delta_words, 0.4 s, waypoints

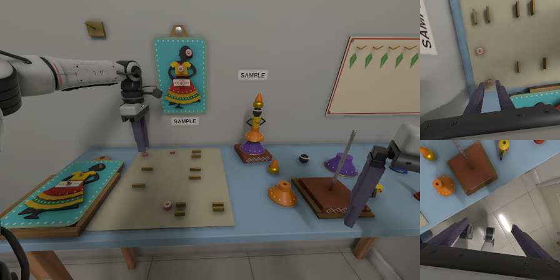R 294 239 152, 0 100 0, 81 0 -59, 128. L -249 290 547, 1 100 1, 4 1 -100, 33. Base. Head 36 26. Camera 333, 0 44 90, 100 0 0

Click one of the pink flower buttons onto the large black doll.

R right 0 L down 25 tipaway 0 B500500500
